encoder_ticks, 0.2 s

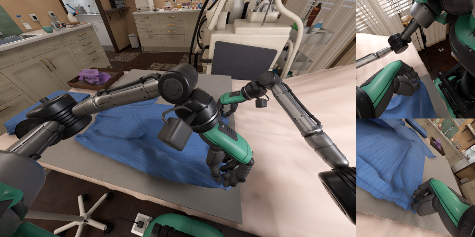R joints 65 18 -38 67 74 -81 -55, 613 -61 799, 1 4 -100, 15 99 4, 6, tips 15 37 123, 21 59 125, 4 59 125, -13 54 122, -27 56 109. L joints 82 38 -65 130 100 -72 5, 277 -33 931, -29 1 -96, -2 100 1, 0, tips 16 -42 123, 21 -57 125, 4 -57 125, -13 -53 121, -28 -55 109. Torso joints 173. Base. Head 15 35. Camera 177 23 1215, 65 21 -73, 25 -97 -6
2791,2258,1612,2808,2888,1127,1426,6,15,37,123,21,59,125,4,59,125,-13,54,122,-27,56,109,2981,2480,1305,3533,3183,1225,2108,0,16,-42,123,21,-57,125,4,-57,125,-13,-53,121,-28,-55,109,173,0,0,2048,2219,2446

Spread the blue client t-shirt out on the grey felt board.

2790,2257,1612,2804,2888,1127,1424,11,15,34,124,21,59,125,4,60,125,-13,55,122,-27,56,109,2968,2484,1287,3559,3150,1239,2124,0,16,-46,121,21,-56,125,4,-56,124,-13,-53,121,-28,-55,109,173,0,0,2048,2219,2446
